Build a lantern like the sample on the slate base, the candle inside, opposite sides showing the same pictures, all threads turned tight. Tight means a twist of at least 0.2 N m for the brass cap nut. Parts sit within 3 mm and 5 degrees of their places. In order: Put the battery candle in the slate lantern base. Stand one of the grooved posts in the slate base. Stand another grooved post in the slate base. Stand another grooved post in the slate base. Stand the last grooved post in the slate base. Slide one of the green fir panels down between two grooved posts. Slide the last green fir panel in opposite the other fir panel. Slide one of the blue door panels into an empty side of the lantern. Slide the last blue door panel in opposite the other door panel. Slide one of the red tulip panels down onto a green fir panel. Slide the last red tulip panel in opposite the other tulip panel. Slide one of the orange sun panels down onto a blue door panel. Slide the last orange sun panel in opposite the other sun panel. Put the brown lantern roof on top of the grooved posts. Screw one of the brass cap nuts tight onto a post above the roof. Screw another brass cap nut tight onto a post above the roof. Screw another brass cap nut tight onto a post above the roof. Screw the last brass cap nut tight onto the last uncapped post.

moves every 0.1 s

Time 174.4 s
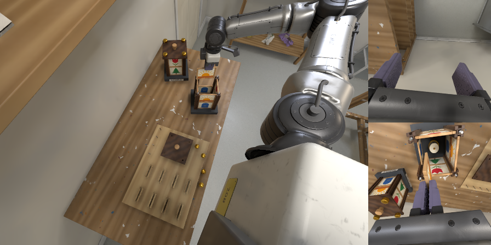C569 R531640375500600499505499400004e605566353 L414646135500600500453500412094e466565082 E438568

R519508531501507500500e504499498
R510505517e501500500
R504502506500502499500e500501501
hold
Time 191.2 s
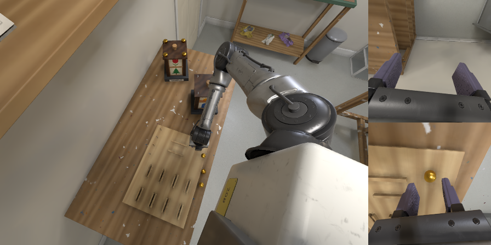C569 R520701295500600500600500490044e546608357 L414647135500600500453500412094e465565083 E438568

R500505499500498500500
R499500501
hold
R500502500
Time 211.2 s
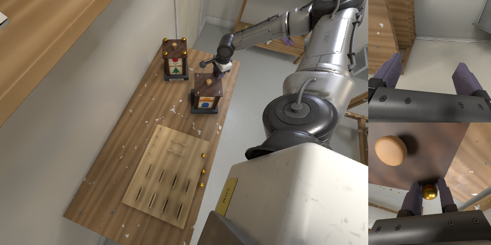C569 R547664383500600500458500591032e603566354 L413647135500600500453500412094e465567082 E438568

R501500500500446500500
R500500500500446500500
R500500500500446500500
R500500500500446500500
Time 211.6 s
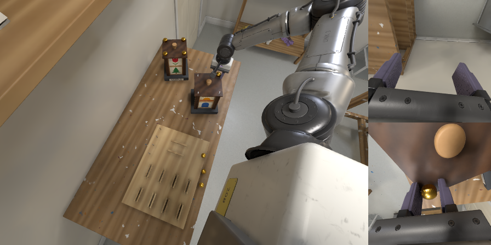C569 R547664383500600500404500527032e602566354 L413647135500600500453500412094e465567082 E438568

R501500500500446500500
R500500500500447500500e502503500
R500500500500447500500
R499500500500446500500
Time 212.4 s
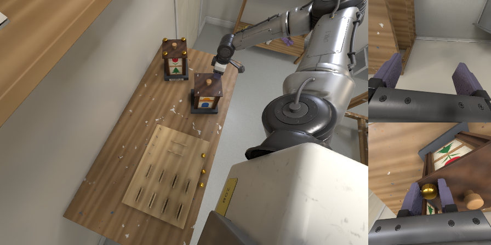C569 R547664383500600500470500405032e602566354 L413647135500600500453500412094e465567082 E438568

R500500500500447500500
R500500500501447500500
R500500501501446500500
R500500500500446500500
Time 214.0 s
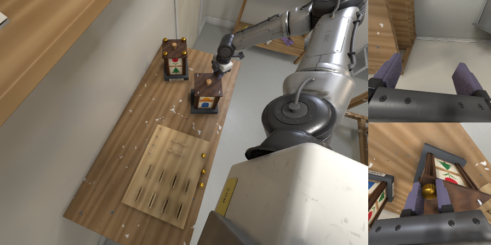C569 R547664383499600500541500409025e602565354 L413647135500600500453500412094e465567082 E438568

R500500500500559500500
R500500500500559500500
R500500500500558500500
R500500500500559500500e501502500
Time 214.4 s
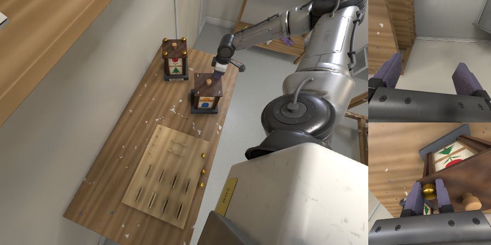C569 R547664383500600500459500409025e602565354 L413647135500600500453500412094e465567082 E438568

R500500500500559500500
R500500500500558500500
R500500500500559500500
R500500500500559500500
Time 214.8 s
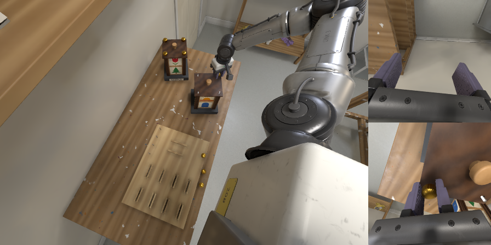C569 R547664383500600501405500470025e602566354 L413647135500600500453500412094e465567082 E438568

R500500500500559500500
R500500500500559500500
R499500500500559500500e502502500
R499500500500558500500
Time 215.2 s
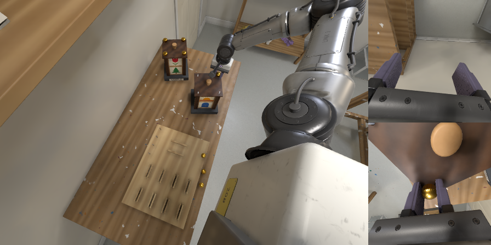C569 R547664383501600500409500541025e602566354 L413647135500600500453500412094e465567082 E438568

R499500500500558500500
R500500500500558500500
R499500500500559500500
R499500500500555501500
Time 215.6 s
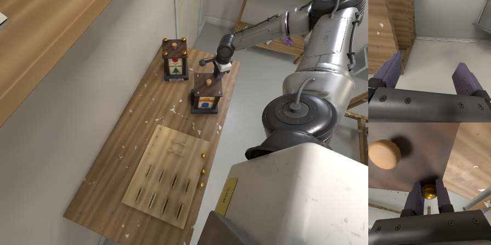C569 R547665383501600500479500598025e602566354 L413647135500600500453500412094e465567082 E438568

R499500500500536501500
hold
R499500500500503500500
R499500500500500500500
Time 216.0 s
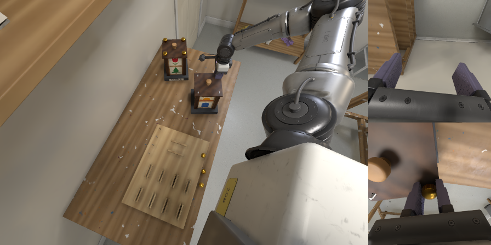C569 R547664383500600500501500600025e602566354 L413647135500600500453500412094e465567082 E438568

hold
R499500500500500500510
R499500500500501500507
R499500500500499500500
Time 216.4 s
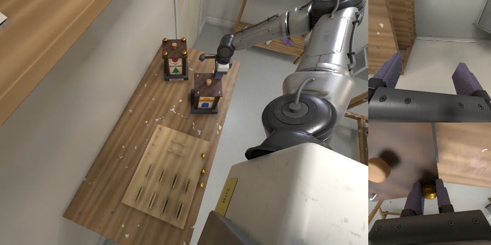C569 R547665383500600500502500600025e602566354 L413647135500600500453500412094e465567082 E438568

R499500500500479500500
R499500500500456500500e502502500
R501500500500444500500
R501500500500442500500
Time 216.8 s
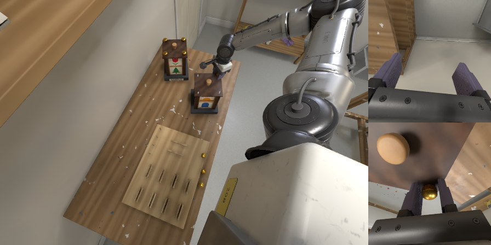C569 R547665383500600500445500583032e603566354 L413647135500600500453500412094e465567082 E438568

R501500500500441500500
R499500500500441500500
R500500500500441500500
R500500500500442500500
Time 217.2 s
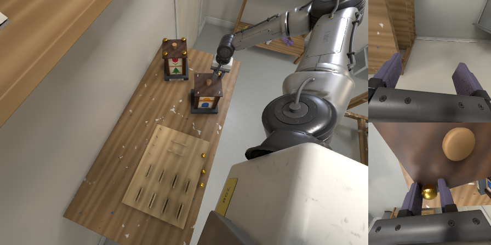C569 R547665383500600500401500514032e602566354 L413647135500600500453500412094e465567082 E438568

R500500500500442500500
R500500500500441500500e502503500
R500500500500441500500
R500499500500442500500
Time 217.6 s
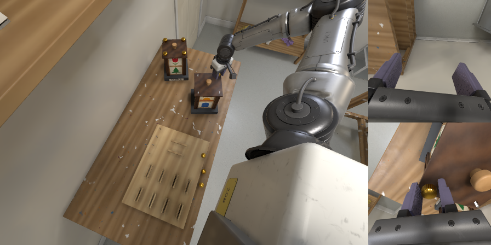C569 R547664383500600500417500445032e603566354 L413647135500600500453500412094e465567082 E438568

R500500500500442500500
R500500500500441500500
R500500500500441500500
R500500500500441500500
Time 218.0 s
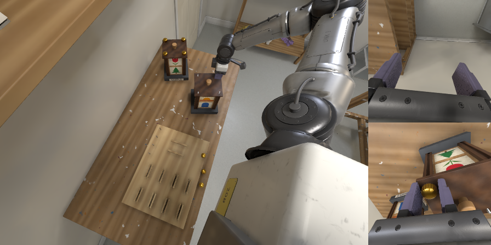C569 R547664383500600500485500401032e602566354 L413647135500600500453500412094e465567082 E438568

R500500500500442500500
R500500500500442500500
R500500500500441500500
R500500500501445500468
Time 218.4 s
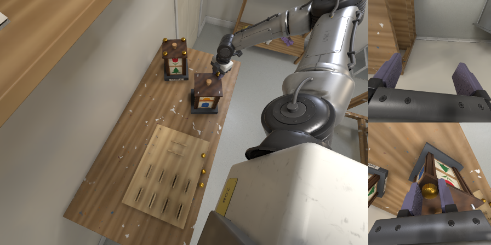C569 R547664383500600500564500423032e602565354 L413647135500600500453500412094e465567082 E438568

R500500500500463500500e501502500
R500500500500486500500
R500500500500518500500
R500500500500543500500
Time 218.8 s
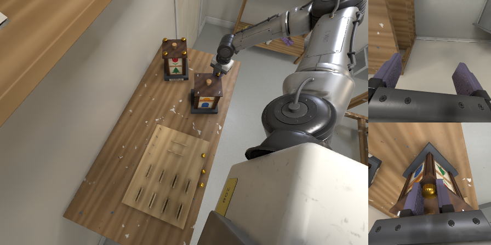C569 R547664383500600500579500439026e602566354 L413647135500600500453500412094e465567082 E438568

R500500500500556500500
R500500500500559500500
R500500500500559500500
R500500500500558500500
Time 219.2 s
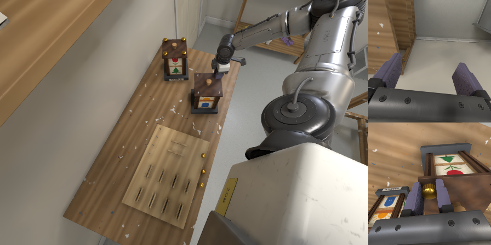C569 R547664383500600500499500400025e602565354 L413647135500600500453500412094e465567082 E438568

R500500500500558500500e502503500
R500500500500559500500
R500500500500559500500
R500500500500559500500
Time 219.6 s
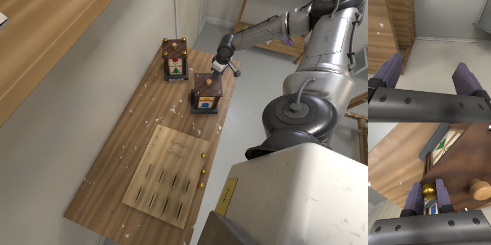C569 R547665383500600500426500433025e602566354 L413647135500600500453500412094e465567082 E438568

R500500500500559500500
R500500500500559500500
R500500500500558500500
R500500500500559500500
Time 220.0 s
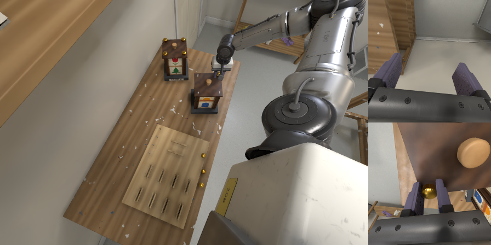C569 R547665383500600500401500511025e602566354 L413647135500600500453500412094e465567082 E438568

R500500500500559500500
R499500499500559500500e502503500
R499500500500559500500
R499500500500558500500
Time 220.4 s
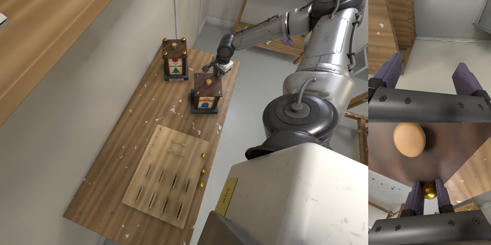C569 R547665383500600500442500581025e603566354 L413647135500600500453500412094e465567082 E438568

R499500500500558500500
R499500500500555500500
R499500500500536500500
hold
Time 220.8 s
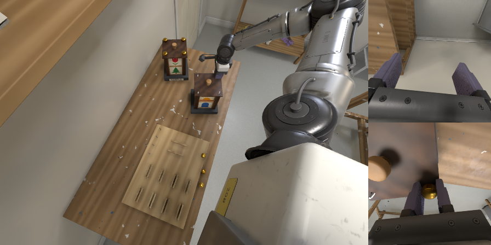C569 R547665383500600500500500600025e602566354 L413647135500600500453500412094e465567082 E438568

hold
R499500500500500500500
hold
hold
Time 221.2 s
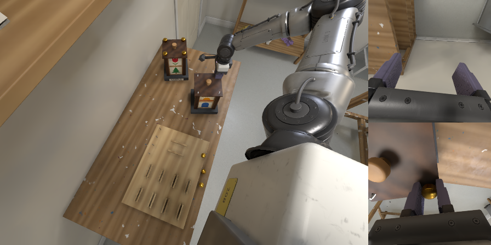C569 R547665383500600500501500600025e602566354 L413647135500600500453500412094e465567082 E438568

R499500500500501500510
R499500500500499500507
R499500500500480500500
R499500500500457500500
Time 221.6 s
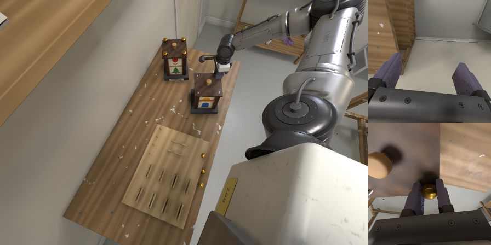C569 R547665383500600500484500599029e602566354 L413647135500600500453500412094e465567082 E438568

R499500500500444500500
R500500500500441500500
R501500500500442500500e502503500
R500500500500442500500
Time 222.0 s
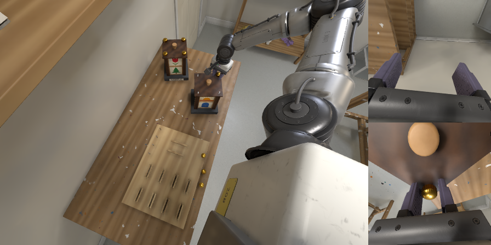C569 R547665383500600500416500554032e602566354 L413647135500600500453500412094e465567082 E438568

R500500500500441500500
R501500500500442500500
R500500500500442500500
R500500500500442500500
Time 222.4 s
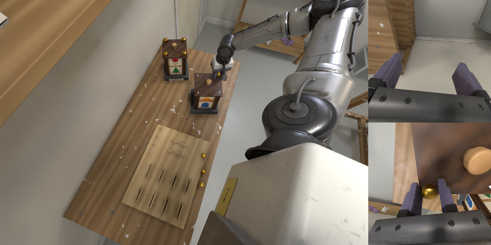C569 R547665383500600500403500474032e602566354 L413647135500600500453500412094e465567082 E438568

R499500500500441500500
R500500500500442500500
R501500500500441500500
R500500500501442500500
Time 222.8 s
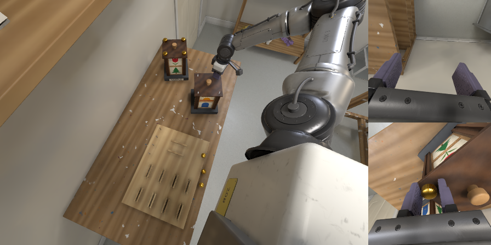C569 R547665383500600500454500411032e602565354 L413647135500600500453500412094e465567082 E438568

R500500500501441500500e502503500
R500500500500442500500
R500500500500442500500
R501500500500442499500
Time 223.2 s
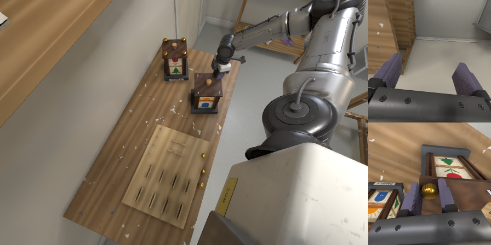C569 R547665383500600500535500406032e603566354 L413647135500600500453500412094e465567082 E438568

R500500500500442500500
R499500500500445500468
R500500500500463500500
R500500500500486500500
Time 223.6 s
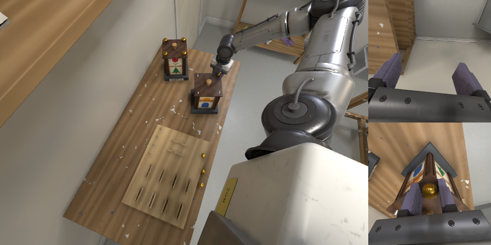C569 R547665383500600500583500444032e602566354 L413647135500600500453500412094e465567082 E438568

R500500500500516500500
R500500500500539500500
R500500500500551500500
R500500500500553500500
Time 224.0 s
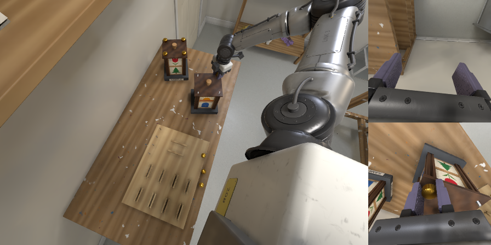C569 R547665383500600500544500410025e602565354 L413647135500600500453500412094e465567082 E438568

R500500500500554500500
R500500500500554500500e502504500
R500500500500554500500
R500500500500553500500
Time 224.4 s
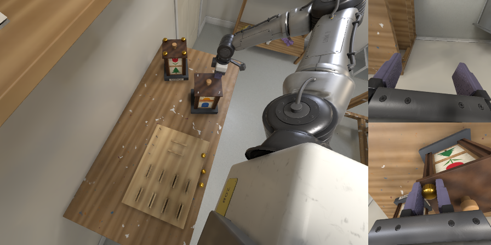C569 R547665383500600500469500405025e602566354 L413647135500600500453500412094e465567082 E438568

R500500500500553500500
R500500500500553500500
R500500500500553500500
R500500500500554500500
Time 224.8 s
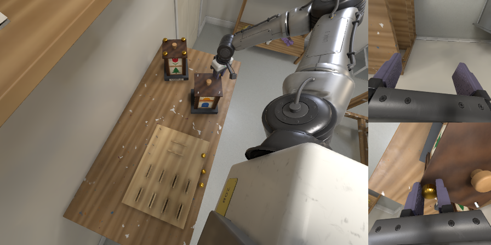C569 R547665383500600500412500452025e602566354 L413647135500600500453500412094e465567082 E438568

R500500500500554500500
R500500500500554500500
R500500500500553500500
R500500500500550500500
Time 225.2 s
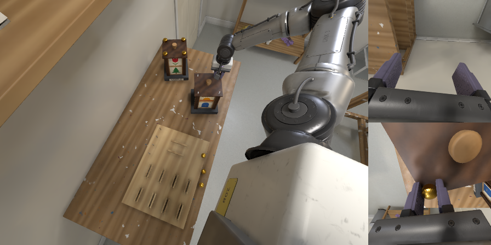C569 R547665383500600500401500517025e602566354 L413647135500600500453500412094e465567082 E438568

R499500500500533500500
hold
hold
hold
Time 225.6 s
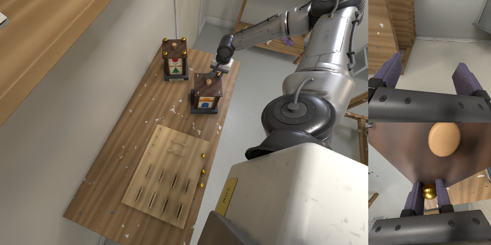C569 R547665383500600500410500544025e602566354 L413647135500600500453500412094e465567082 E438568

R500500500500524500500e502503500
R500500500500546500500
R499500500500558500500
R500500500500555500500
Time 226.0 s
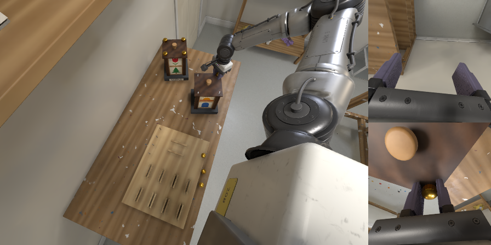C569 R547665383500600500451500587025e602566354 L413647135500600500453500412094e465567082 E438568

R500500500500536500500
R500500500500515500500
hold
hold
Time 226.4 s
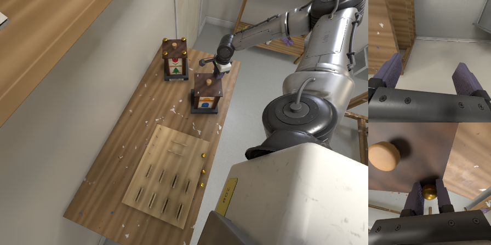C569 R547665383500600500471500596025e602566354 L413647135500600500453500412094e465567082 E438568

R500500500500501500510
R500500500500501500509
hold
hold
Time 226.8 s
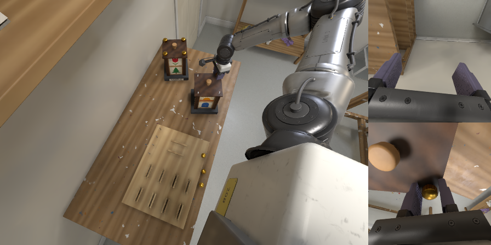C569 R547665383500600500472500596035e602566354 L413647135500600500453500412094e465567082 E438568

R500499500500500500500
hold
R500500500
hold
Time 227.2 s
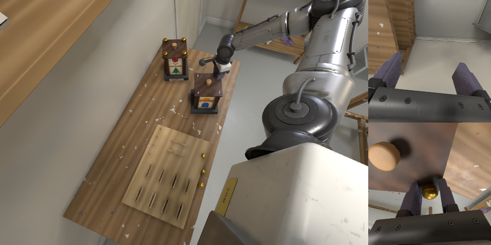C569 R547665383500600500471500596034e602566354 L413647135500600500453500412094e465567082 E438568

hold
hold
R500487500500497500508
R498473499500492500500
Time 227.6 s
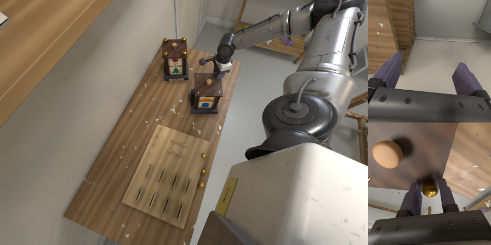C569 R547661383500600500469500595035e603565353 L413647135500600500453500412094e465567082 E438568

R494462496500486500500
R489461492500482500500e511493492
R481465486500480500500e507498495
R474472480500480500500
